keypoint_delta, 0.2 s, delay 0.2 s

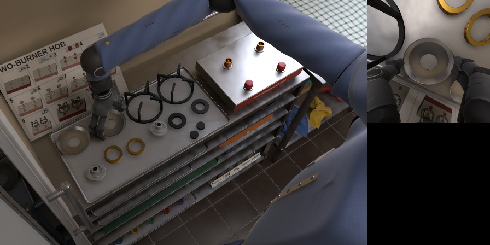R -233 1202 743, 0 100 0, -46 0 -89, 116, tips 0 -71 177, 15 68 178, -15 68 178. Base. Camera 1229, 4 85 53, 100 -4 0

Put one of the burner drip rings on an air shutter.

R500480500492501486506500513t500509501i500492500m500493500 B500500500
